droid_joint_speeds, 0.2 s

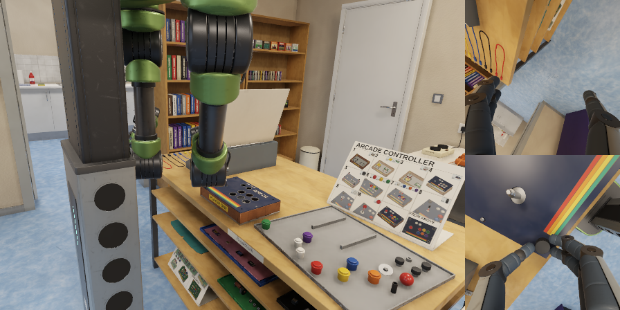R joints -64 24 76 -18 -64 -152, 365 299 875, -1 -1 -100, -78 -63 1, 23, tips 0 -21 145, 12 19 146, -12 19 147. L joints 69 -9 126 -30 -114 -46, 166 595 941, 16 53 -83, -85 -36 -39, 126, tips 0 75 145, 12 -74 147, -12 -74 147. Torso joints 665. Base. Camera -241 -736 1366, 55 78 -29, 82 -57 4

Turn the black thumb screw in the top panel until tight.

[-0.07, 0.04, -0.05, -0.40, -0.14, 0.65, 1.00, 0.000, 0.080, -0.034, 0.000, -0.062, -0.026, 0.000, -0.062, -0.026, 0.00, 0.00, 0.00, 0.00, 0.00, 0.00, 0.00, 0.000, 0.000, 0.000, 0.000, 0.000, 0.000, 0.000, 0.000, 0.000, 0.000, 0.000, 0.000, 0.00]
